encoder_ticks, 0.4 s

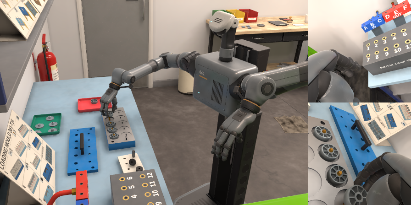R joints -22 73 12 122 70 -51 0, 480 -420 83, 4 -3 -100, 94 34 2, 37, tips 17 18 124, 26 72 124, 6 72 124, -14 43 57. L joints 62 142 -51 138 112 -49 28, 424 404 330, -1 0 -100, -100 -7 1, 96, tips 17 13 122, 29 -106 123, 6 -107 125, -18 -107 121. Torso joints 641. Base. Camera 1100 965 928, -49 -74 -46, -83 55 1
1798,2876,2179,3431,2841,1467,2053,37,17,18,124,26,72,124,6,72,124,-14,43,57,2750,3664,1470,3616,3321,1485,2366,96,17,13,122,29,-106,123,6,-107,125,-18,-107,121,641,0,0,2048

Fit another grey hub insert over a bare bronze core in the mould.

1809,2882,2161,3424,2834,1464,2057,23,18,26,123,26,69,124,6,69,123,-14,43,57,2750,3664,1470,3616,3321,1485,2366,96,17,13,122,29,-106,123,6,-107,125,-18,-107,121,641,0,0,2048
